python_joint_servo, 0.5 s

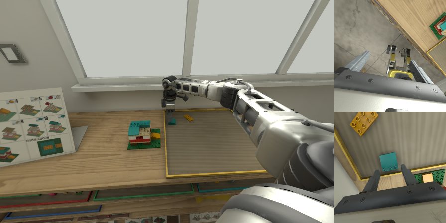R joints 82 45 -88 65 -94 84 -42, 548 -346 52, 0 0 -100, -87 49 0, 58. L joints -12 141 44 101 144 -97 41, 338 221 397, 0 0 -100, 0 -100 0, 110. Torso joints 387. Base. Head -33 35. Camera 114 -48 458, 69 -45 -57, -54 -84 0
right.servo_j([1.427, 0.794, -1.528, 1.126, -1.639, 1.473, -0.727])
right.gripper.move(0.058)
left.servo_j([-0.213, 2.467, 0.768, 1.757, 2.508, -1.696, 0.712])
left.gripper.move(0.110)
torso.move(0.387)
base.move(0.000, 0.000, 0.000)
head.move(-0.576, 0.610)

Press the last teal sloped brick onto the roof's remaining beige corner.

right.servo_j([1.402, 0.783, -1.531, 1.105, -1.644, 1.447, -0.730])
